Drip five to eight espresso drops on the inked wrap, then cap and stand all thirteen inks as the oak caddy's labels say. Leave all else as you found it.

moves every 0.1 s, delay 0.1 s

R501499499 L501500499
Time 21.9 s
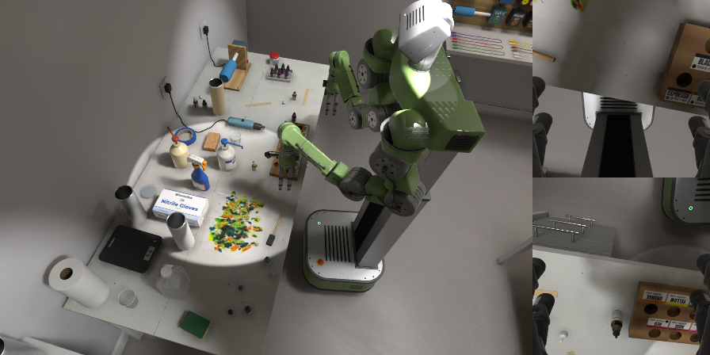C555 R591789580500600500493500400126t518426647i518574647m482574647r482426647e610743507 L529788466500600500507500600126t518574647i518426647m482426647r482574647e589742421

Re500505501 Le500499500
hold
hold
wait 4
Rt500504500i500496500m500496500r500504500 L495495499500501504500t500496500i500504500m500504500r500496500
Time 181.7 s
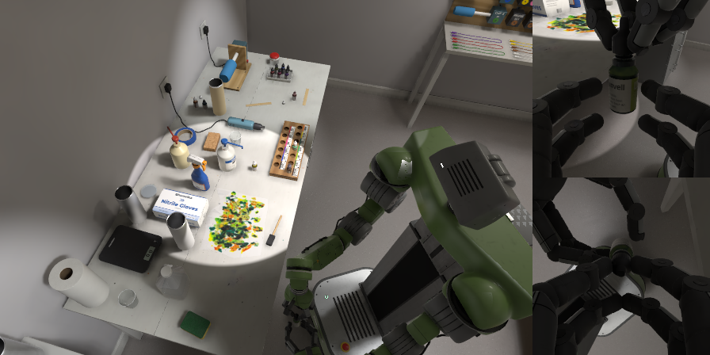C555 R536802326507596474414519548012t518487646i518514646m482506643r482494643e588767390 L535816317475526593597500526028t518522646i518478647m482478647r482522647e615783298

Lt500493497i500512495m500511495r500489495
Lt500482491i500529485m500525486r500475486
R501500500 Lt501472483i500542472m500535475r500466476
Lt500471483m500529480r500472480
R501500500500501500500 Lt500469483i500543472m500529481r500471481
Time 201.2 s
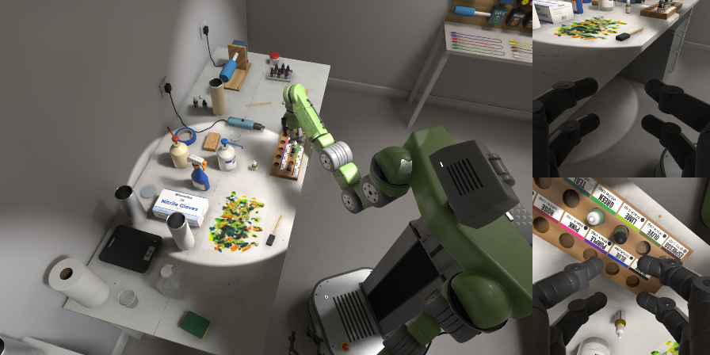C555 R538784517502600502537501407028t518478646i518522646m482522646r482478647e574740451 L538807308475526593597500526039t519527647i518472647m482472647r482528646e614780296

R501499499
hold
hold
B501497500
B503491500
B505483500
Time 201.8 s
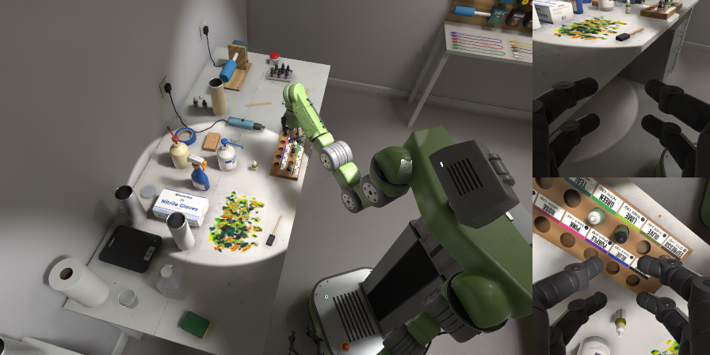C555 R538783517502600502537501407028t518478646i518522646m482522646r482478647e574740451 L538807308475526593597500526039t519527647i518472647m482472647r482528646e614780296

B507475500
B509468500
B511462499
B512457499
B513452499
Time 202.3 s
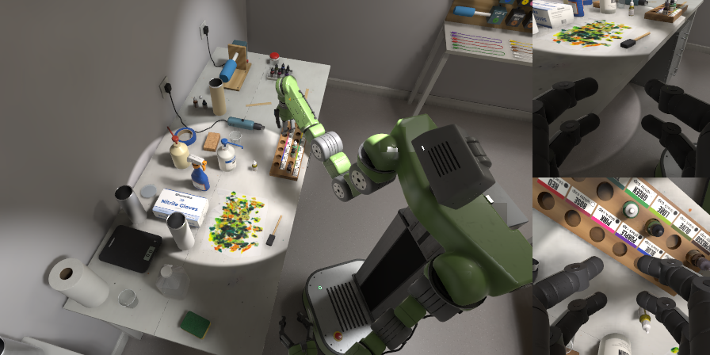C555 R529783531502600502537501407028t518478646i518522646m482522646r482478647e566740463 L529807322475526593597500526039t519527647i518472647m482472647r482528646e607780308

B515447500
B516443500
B517440499
B518438499
B518437499
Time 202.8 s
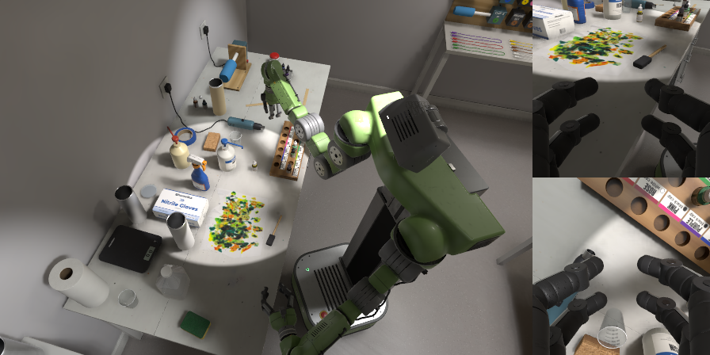C555 R514783557502600502537501407028t518478646i518522646m482522646r482478647e551740489 L513807349475526593597500526039t519527647i518472647m482472647r482528646e591780333

B518435500
B518435499
B519436499
B518439499
B517441500
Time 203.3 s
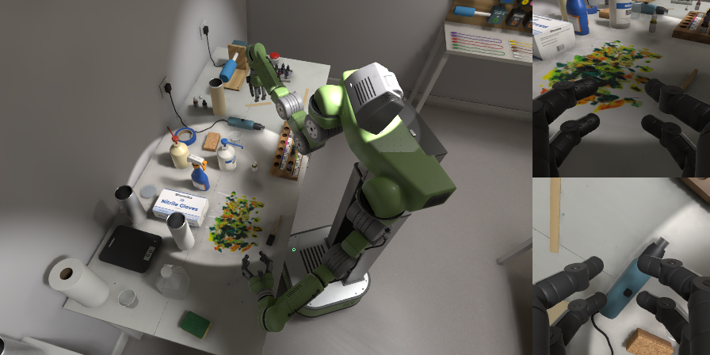C555 R496784588502600501537500407028t518478646i518522646m482522646r482478647e533740519 L495807379475526593597500526039t519527647i518472647m482472647r482528646e573780364

B516444500
B515448500
B513452499
B512457499
B510463499
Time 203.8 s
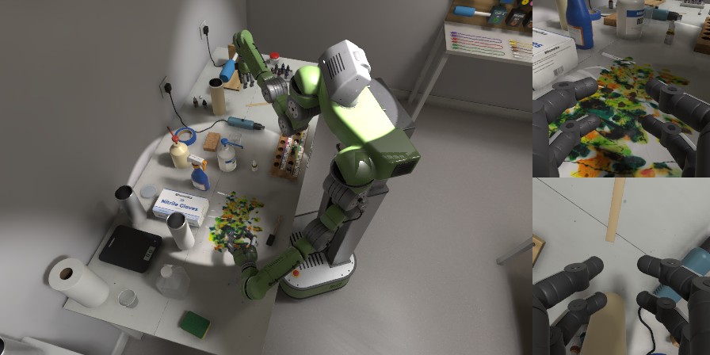C555 R481784613502600502536501407028t518478646i518522646m482522646r482478647e518740545 L480807404475526593597500525039t519527647i518472647m482472647r482528646e558779389

B509470500
B506477500
B505484500
B502491500
hold
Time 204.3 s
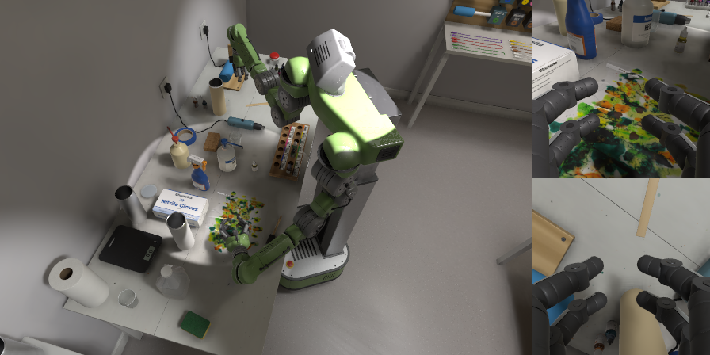C555 R475784625502600501536501407028t518478646i518522646m482522646r482478647e511740558 L473807416476526593597500525039t519527647i518472647m482472647r482528646e550779402

hold
hold
hold
hold
R493498502501504501500
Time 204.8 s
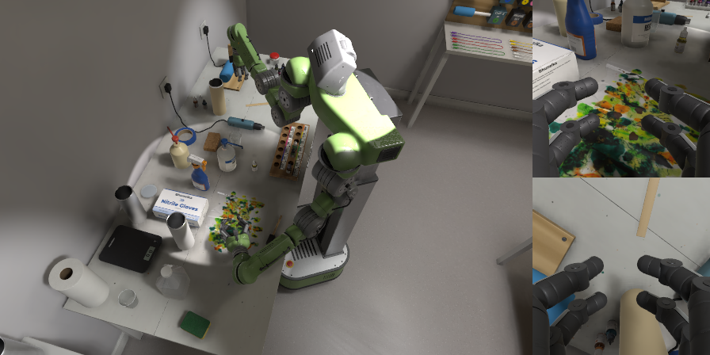C555 R475783625502600502536501407028t518478646i518522646m482522646r482478647e510740559 L473807416475526593597500525039t519527647i518472647m482472647r482528646e549780403

R484495503502508502500
R471490504503514504500
R459487507505521506500
R451485509505525508500
R447485509505527509500
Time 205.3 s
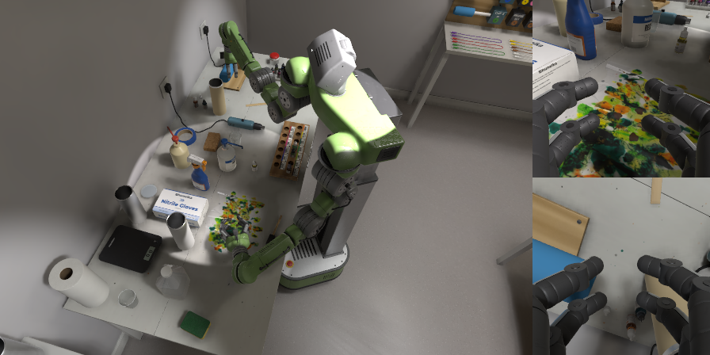C555 R460780628497600507512507401028t518478646i518522646m482522646r482478647e504740562 L473807416475526593597500525039t519527647i518472647m482472647r482528646e549780403

R447486505505527510500
R448489499505527511500
R451495490504527511500
R453500481503528512500
R455505475502527513500
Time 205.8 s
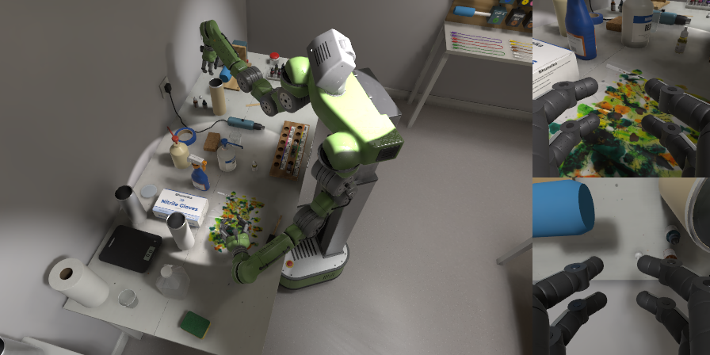C555 R432775628487598518463512408028t518478646i518522646m482522646r482478647e490741564 L473807416475526593597500525039t519527647i518472647m482472647r482528646e549780403

R456507472502526513500
R462513474501523512500
R469519478500519511500
R480529486500513508500
R490538492500507504500
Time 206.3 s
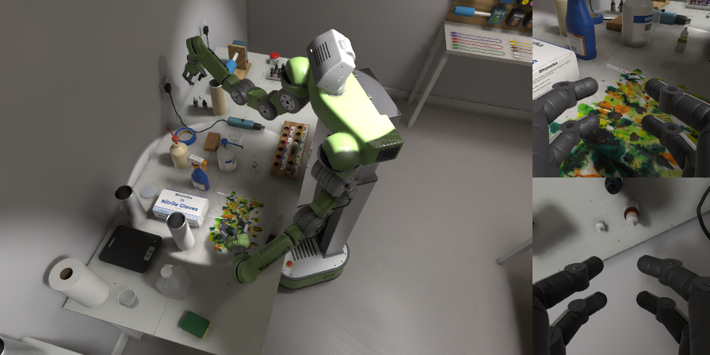C555 R411783616476593527428502431028t518478646i518522646m482522646r482478647e483751554 L473807416475526593597500525039t519527647i518472647m482472647r482528646e549780403

R497541496500503502500
R500536498
R501526499
R501513500
R502505499
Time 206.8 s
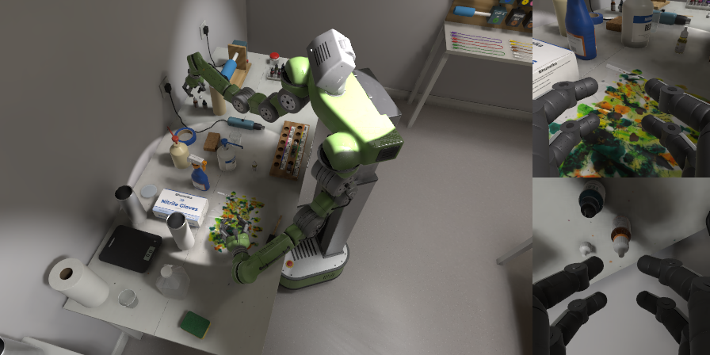C555 R409801614475593528425500434028t518478646i518522646m482522646r482478647e484760551 L473807416475526593597500525039t519527647i518472647m482472647r482528646e550780403

R502501499
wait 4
R502498500
hold
hold
hold
R499503501
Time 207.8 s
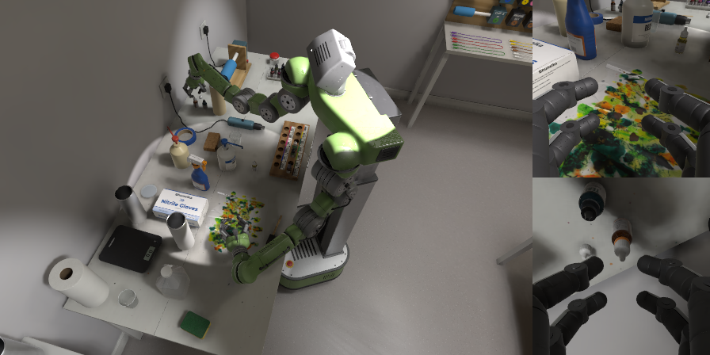C555 R410802615475593528425500434028t518478646i518522646m482522646r482478647e485761551 L473807416475526593597500525039t519527647i518472647m482472647r482528646e549780403

R497509503
R495516505
R494520506
R495520506
R497515504t500502500i500497500m500498500r500503500
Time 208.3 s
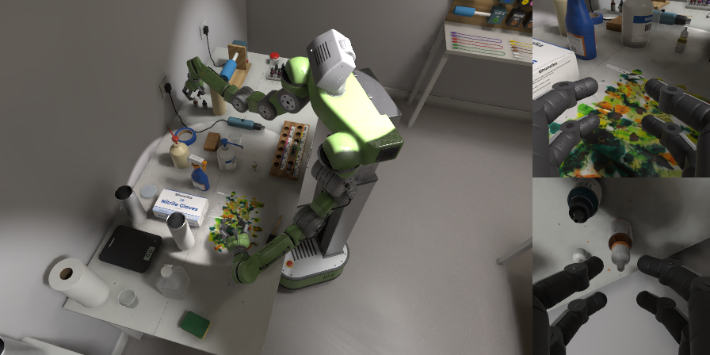C555 R407809617476593528425500434028t518478646i518522646m482522646r482478647e483760552 L473807416475526593597500525039t519527647i518472647m482472647r482528646e549780403

R499508502t500508500i500495500m500495500r500505500
R500503501t500510500
Rt500504500i500495500m500495500r500505500
Rt500503500i500495500m500495500r500505500
Rt500499500i500500499m500495500
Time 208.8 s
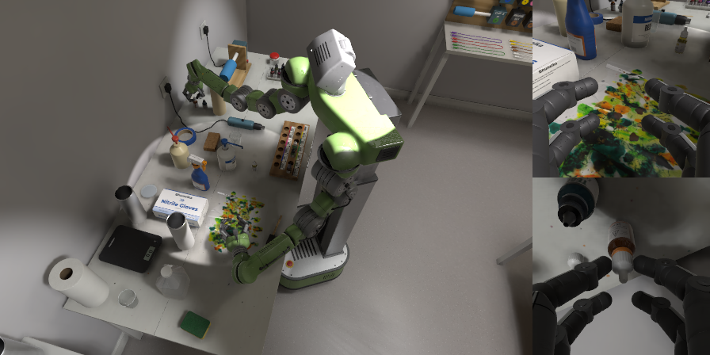C555 R406813618475593528425500434017t518485647i518517647m482517646r482484647e482759553 L473807416475526593597500525039t519527647i518472647m482472647r482528646e549780403

Rt500512495i500485494m500485494r500515494
Rt500523489i500471485m500473485r500527485
Rt500525487i500466482m500471482r500529482
Rt500520490i500472485m500482489r500518489
Rt500513495i500480492m500490496r500510496
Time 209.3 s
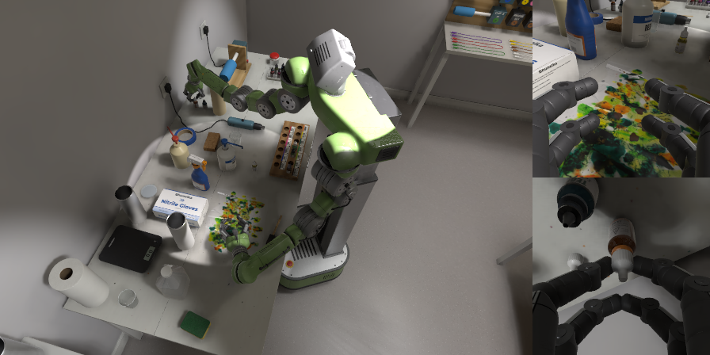C555 R406813618475593528425500434010t518489645i518515646m482505642r482495642e482759553 L473807416475526593597500525039t519527647i518472647m482472647r482528646e549780403

Rt500506498i500490497m500499501r500501501 L501498499
R502494499t500506498i500491497m500501501r500500501 L501492499
R502489498i500491497 L501485499
R502480494500499500500t500506498i500492498m500501500r500500499 L502477500
R502473488500498499500i500493498r500499500 L502472500
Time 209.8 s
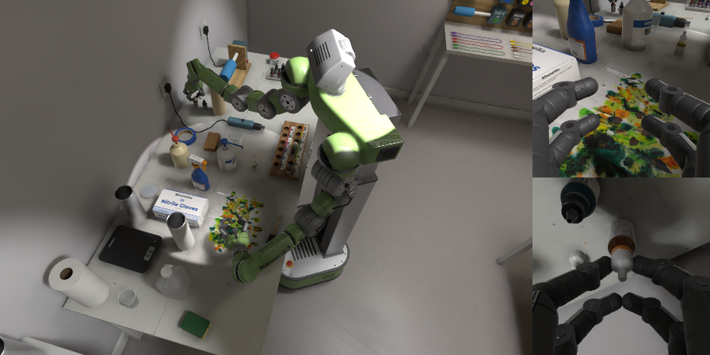C555 R406810618475593528425500434013t518487646i518516646m482507644r482493644e482759553 L473803416475526593597500525039t519527647i518472647m482472647r482528646e550778403

R502468477500496499500i500492497 L501477499
R502468466499493499500 L501486499
R501470456499491499500t500507497i500490496m500498499r500502499 L501493499
R501472450499490499500t500508497i500489496m500497499r500503499
R501473448499489499500t500509496i500487495m500496498r500504498
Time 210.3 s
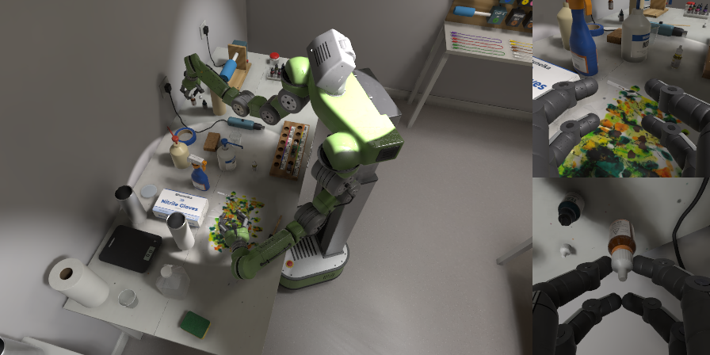C555 R406795602473593525433500426013t518487646i518516646m482507644r482493644e484762547 L473795416475526593597500525039t519527647i518472647m482472647r482528646e550775404

R501473448499489499500t500510496i500486495m500494498r500506498
R501474448499489499500m500495498r500505498
R501474448499489499500
R501474448499489499500t500509496m500496498
R501473447499489499500
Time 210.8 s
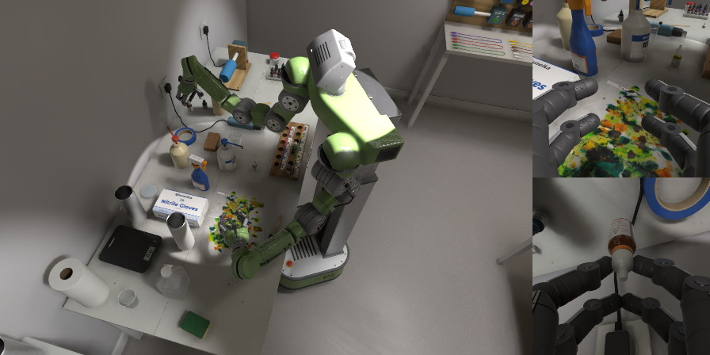C555 R407782575470593519448500414012t518488646i518516646m482506643r482494643e485763536 L473795416476526593597500525039t519527647i518472647m482472647r482528646e550775404

R502473447499489499500t500508497i500488496m500497499r500503499
R502473447499489500500
R502474447499489500500
R501474447500488500500m500497499r500503499
R501473448500489500500t500507497i500489496m500498499r500502499
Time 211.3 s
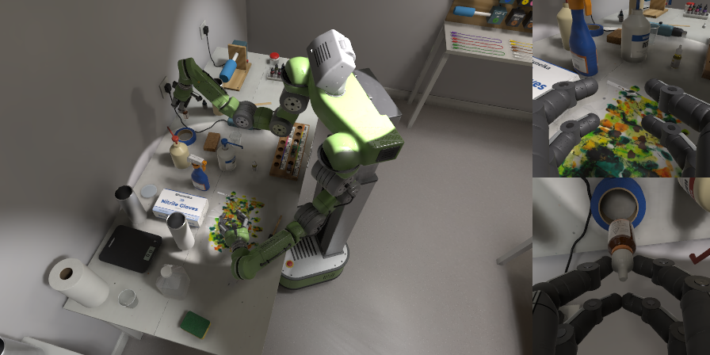C555 R407768547466593512466500406012t518488646i518516646m482507644r482494644e486758525 L473795416476526593597500525039t519527647i518472647m482472647r482528646e550775404

R502473448499489500500t500506498i500491497m500500499r500500499
R502474448499489500500t500505498i500492497m500501500r500499500
R502474449500489501500i500493498m500502501r500498501
R502475454500490501500t500504498i500495498m500503501r500497501
R503479461500491501500i500494498m500502501r500498501
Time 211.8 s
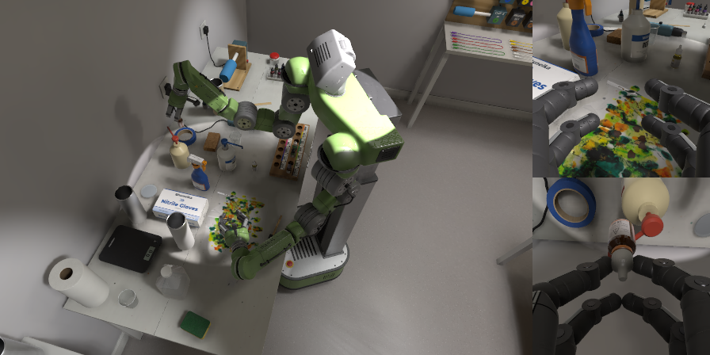C555 R407754520464593506485500401013t518487647i518516647m482508644r482492644e487749514 L473795416476526593597500525039t519527647i518472647m482472647r482528646e550775404

R502485472500494500500
R502491483500497500500t500506498i500491497m500498499r500502499
R501496493
R501498498499499500500m500497499r500503499
hold
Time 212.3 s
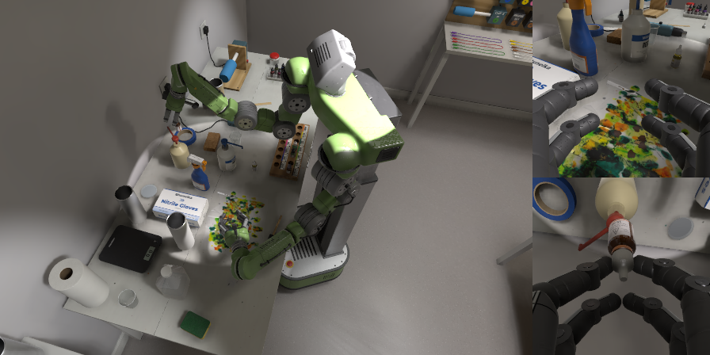C555 R407749509463593503493500400013t518487646i518516647m482508644r482492644e487743508 L473795416476526593597500525039t519527647i518472647m482472647r482528646e550775404

Re510490500
Re510491500
Rt500505498i500492497m500501500r500499500e510491499
R501500501
Re510491500
Re510491499
Re510491499
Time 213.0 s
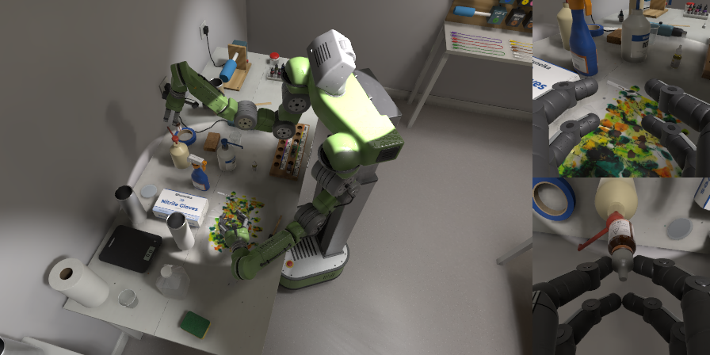C555 R407749510463593502493500400013t518487646i518516646m482508644r482492644e487743509 L473795416476526593597500525039t519527647i518472647m482472647r482528646e550775404

Re510491499
Re510491499
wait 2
B498500497
B491498490
B481496479
R504498502500500501500 B471495468
B461494456
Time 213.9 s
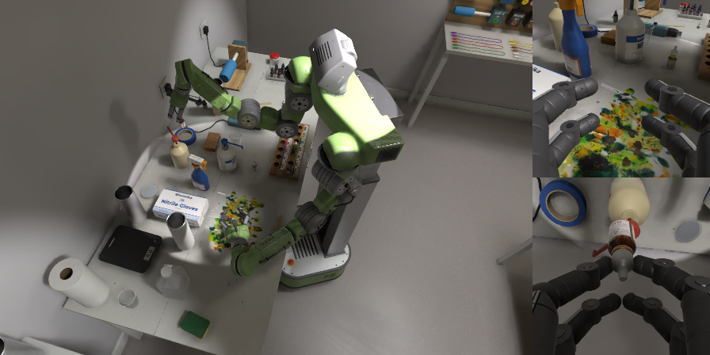C555 R413750518464593504489500401013t518487646i518516646m482508644r482492644e492743513 L475795421479526594598500521039t519527647i518472647m482472647r482528646e552775406

B453492447
B446491439
B440491432
B435491426
B432491422
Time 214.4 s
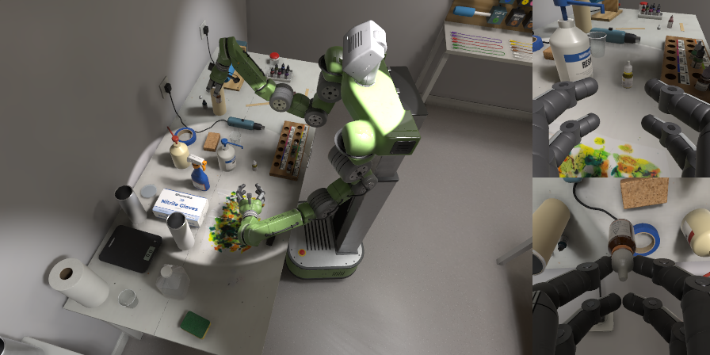C555 R454750561465593512468500405013t518487646i518516646m482508644r482492644e526743537 L494795453500526597600500500039t519527647i518472647m482472647r482528646e564775420

B430491420
B430490421
B432490423
B435491426
B439492430
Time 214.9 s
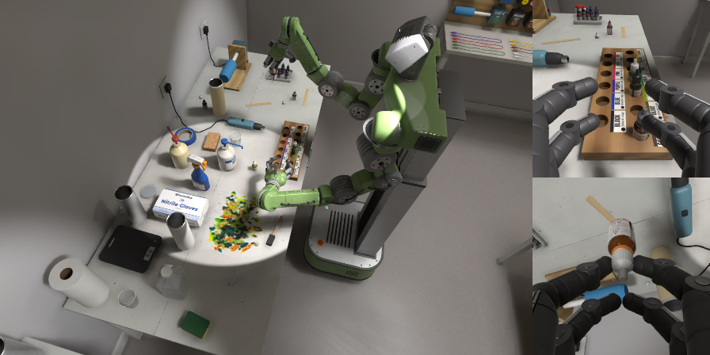C555 R521749602469593521443500418013t518487646i518516646m482508644r482492644e582744558 L529795487527526593596500472039t519527647i518472647m482472647r482528646e586775436

B444492436
B452492444
B460493454
B469495464
B478496475
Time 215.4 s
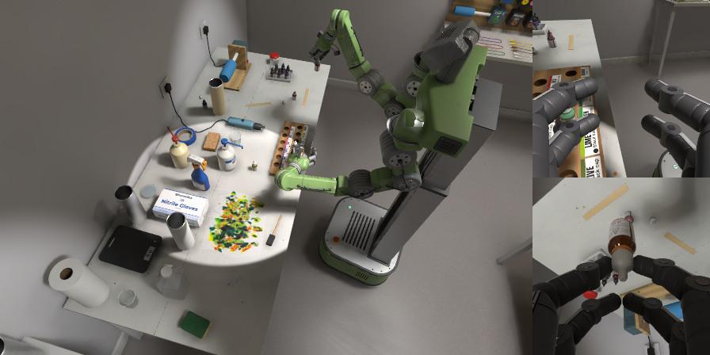C555 R575749618474593527427500432013t518487646i518516646m482508644r482492644e628744563 L559794504546526585588500452039t519527647i518472647m482472647r482528646e604775443

B489498486
hold
hold
hold
hold
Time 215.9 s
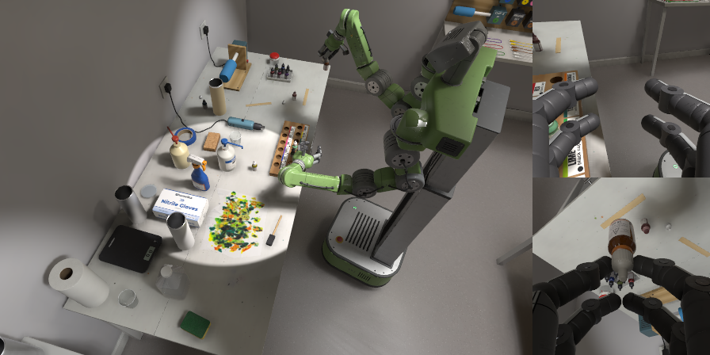C555 R582749620476593528424500434013t518487646i518516646m482508644r482492644e638744563 L562795507549526583586500449039t519527647i518472647m482472647r482528646e608775444

hold
hold
hold
hold
hold
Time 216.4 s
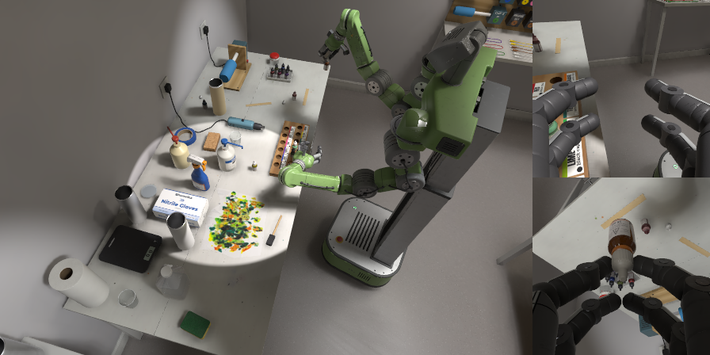C555 R583749620475593528424500434013t518487646i518516646m482508644r482492644e638744563 L563795507549526583586500449039t519527647i518472647m482472647r482528646e609775444

hold
R497499502 L496499498496499499500t500498500i500503500m500502500r500498500
R492499505 L488500496491498499500t500495500i500505500m500505500r500496500
R483499510e487494509 L476501494483496498500i500505500r500496500e491495501
R475499514e483491511 L467502493476493496500t500499500i500501500m500501500r500499500e473487504
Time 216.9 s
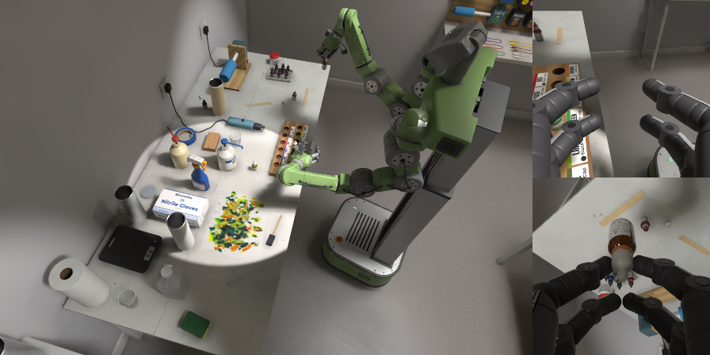C555 R580749621476593528424500434013t518487646i518516646m482508644r482492644e637743564 L559795506548533582587495451033t519524647i518475647m482475647r482525646e607774444

R473499515t500506498i500491497m500498500r500502500e483488511 L460502493471491495500t500494498i500509497m500509497r500492498e481489503
R475499514t500508497i500489496m500497499r500503499e485489510 L456501492469489496500t500499500i500502500m500502500r500499500
R483500509t500509496i500487495m500495498r500505498 L456501492469487498500t500496499i500506499m500506499r500495499
R491498504i500486495m500495498r500505498 L456500493469485499500t500502501i500498501m500498501r500501501
R498499501t500506498i500491497m500499500r500501500 L458501494470482500500i500498501m500498501r500501501
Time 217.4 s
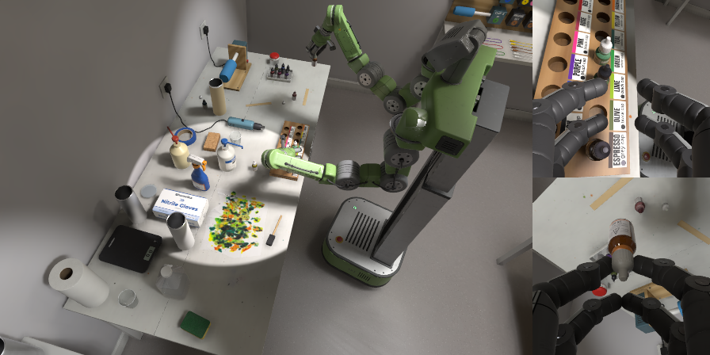C555 R568749628476593528424500435012t518488646i518516646m482507643r482494643e629737569 L537798502538568563593468479023t519520646i518481646m482481646r482520646e591766447

Rt500504499i500494498m500503501r500497501 L458500495470481502500
L458501496471481504500
L458502497472480506500
Ri500495499m500502501r500498501 L458503497473478507500
Ri500494498m500501500r500499500 L459504498475478509500
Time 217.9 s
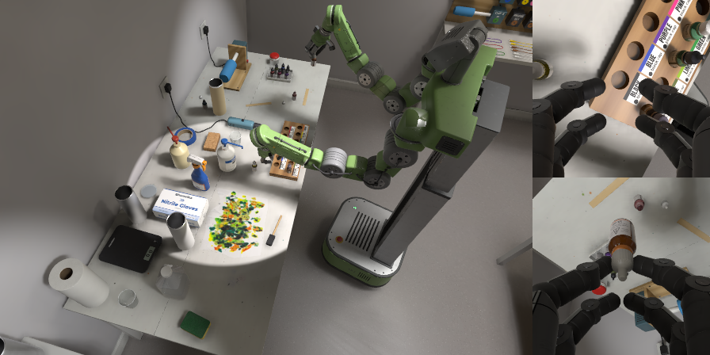C555 R568749629476593528424500434013t518487647i518516646m482509644r482491644e628738569 L514800499518594529592473528027t519522647i518478647m482478647r482522647e576757456

L464504499479480509500
Rt500504498 L470503500482483509500
L480502500488488507500
Ri500493498m500499500r500501500 L489501500493494505500
Rt500505498i500492498m500498500r500502500 L497501499497498503500
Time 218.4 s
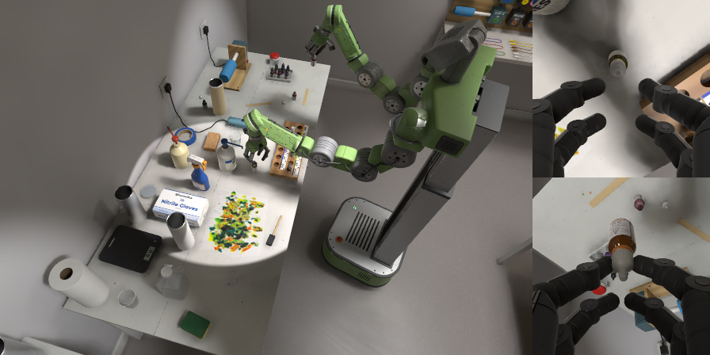C555 R568749629476593528424500434013t518487646i518516647m482510644r482490644e629738569 L497802498502600501581497559028t519522647i518478647m482478647r482522647e566752466

Rt500506498i500491497m500497499r500503499
hold
hold
Ri500492497m500500501r500500501
hold
Rt500505498m500501500r500499500
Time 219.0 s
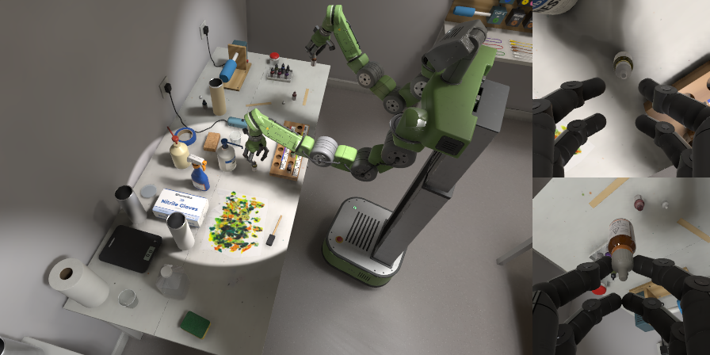C555 R568749629476593528424500434013t518487647i518516647m482508644r482492644e629738569 L497802498500600500580500559028t519522647i518478647m482478647r482522647e567753467

Ri500494498m500501500r500499500 L502499500
Rt500504498m500502500r500498500
hold
hold
Rt500505498i500493498m500499500r500501500 L501505500
Rt500506498i500491497m500497499r500503499 L501511500
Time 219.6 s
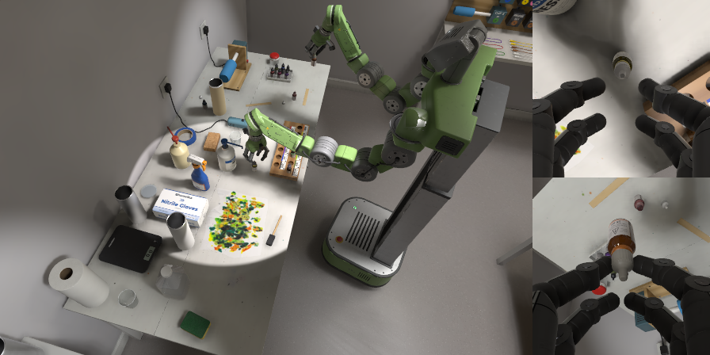C555 R568749629476593528424500434013t518487646i518516647m482510645r482490645e629738569 L497802498500600500580500559028t519522647i518478647m482478647r482522647e567753467

Rt500507498 L501518499
L502522499e502515499
Rt500506498 L502522499
Rt500505498i500492497m500501500r500499500 L501517499t500497500i500503500m500503500r500497500
Ri500493498 L500508499501500501500t500495500i500505500m500505500r500495500
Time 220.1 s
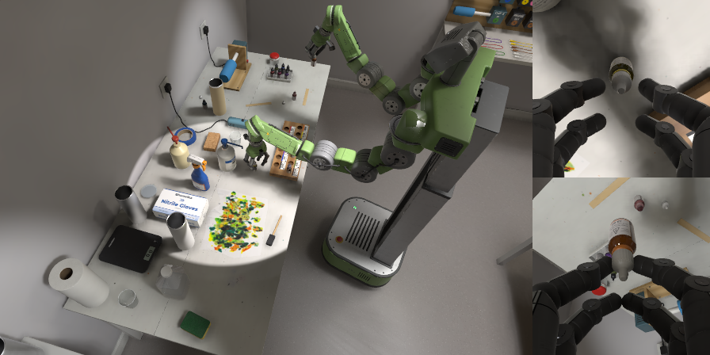C555 R568749629476593528424500434012t518488647i518516647m482508644r482493644e628738569 L497812498500600500580500559027t519522647i518478647m482478647r482522647e567758467

Rt500504498m500502501r500498501 L502505499t500495500i500506500m500505500
Ri500494498 Lt500495500i500506500m500505500r500495500
Lt500495500i500505500m500505500r500495500
Ri500493498 Lt500497499i500505499m500504499r500496499
Lt500488495i500518492m500517493r500483493
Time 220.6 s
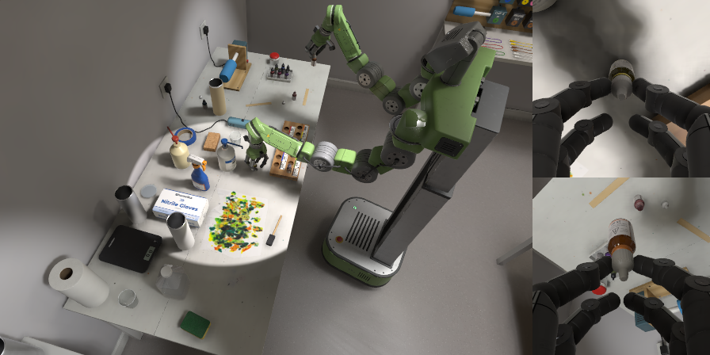C555 R568749629476593528424500434013t518487646i518516647m482509645r482491645e628738569 L497814498500600500580500559014t519515647i518485647m482485647r482515647e568760467

Rm500499500r500501500 Lt500480490i500530483m500527485r500473485
Li500529484r500477487
Li500527487m500517491r500483491
Lt500482492i500525488m500516492r500485493
R501500498 L501498500i500524489m500515493
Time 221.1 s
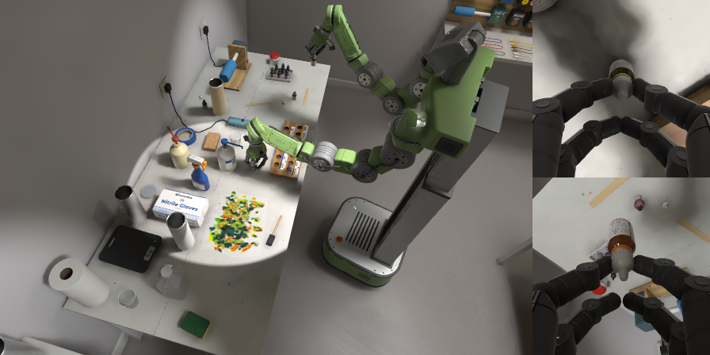C555 R568749629476593528424500434013t518487646i518516647m482509645r482492645e628738569 L497814498500600500580500559011t519514646i518487646m482495642r482505642e568760467

R499503493500498500500t500504499m500501500r500499500 L502495500t500483493r500486493
R497508486500496500500 L504491502500502500500t500484493i500523489m500513493r500487493
R494515475500492500500i500494498 L512486508500506500500t500485494i500522490m500512494r500488494
R492522465499489499500m500501500r500499500 L522481514500511500500t499486494i500520491m500511495r500490495
R489527457499487499500 L532478522500517500500t499487495i500519492m500509496r500491496
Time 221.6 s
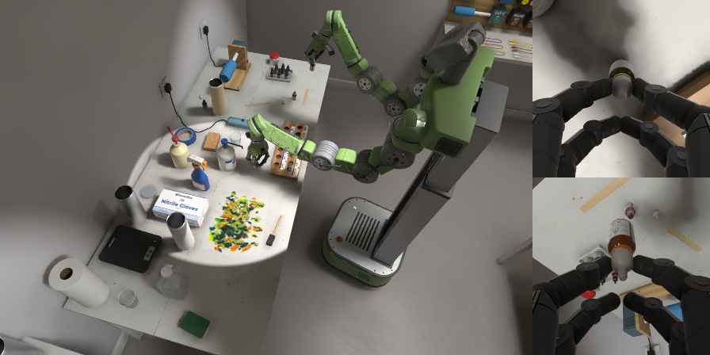C555 R565754621473593526430500428013t518487647i518516647m482509645r482491645e629742566 L500810500500600500584500555011t519514646i518487646m482495643r482506643e569759467

R488529455499486499500 L538478527500520500500t500488495i500518493m500508496r500492497
R488530453499485500500 L542479531500522499500i500517493r500493497
R488531453499485500500e505524477 L543480532499523499500t500489495i500516493m500507497r500493497
R488531453500486500500e506523477 L542480532499524499500t500490496i500515494m500506498r500494498
R488530453500486500500e506522479 L542480532500523499500m500505498r500495498
